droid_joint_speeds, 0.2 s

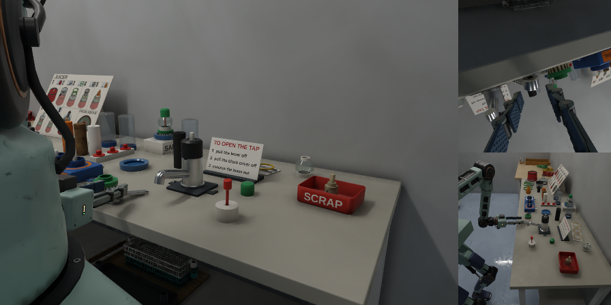R joints -65 67 8 129 40 -98 8, 351 406 40, 86 48 -16, -48 88 5, 45. Torso joints 323. Camera 12 -234 299, 73 63 -25, 66 -76 1

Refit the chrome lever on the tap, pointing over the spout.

[0.31, -0.61, 0.11, 0.35, -0.35, 0.77, 0.05, 0.67, 0.000]
